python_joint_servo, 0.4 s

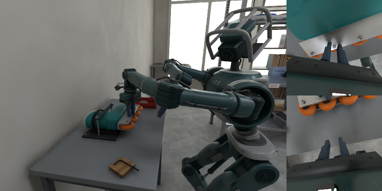R joints 107 -3 -91 105 -103 94 107, 380 98 108, 50 -1 -86, 0 -100 1, 26. L joints 102 22 -94 76 -80 93 20, 535 99 96, 1 0 -100, -55 -83 0, 17. Torso joints 300. Base. Camera 330 831 438, 18 -94 -30, -98 -18 -1
right.servo_j([1.860, -0.056, -1.583, 1.830, -1.797, 1.638, 1.876])
right.gripper.move(0.026)
left.servo_j([1.778, 0.389, -1.642, 1.318, -1.389, 1.618, 0.344])
left.gripper.move(0.017)
torso.move(0.300)
base.move(0.000, 0.000, 0.000)

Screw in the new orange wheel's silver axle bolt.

left.servo_j([1.799, 0.385, -1.677, 1.314, -1.362, 1.599, 1.233])
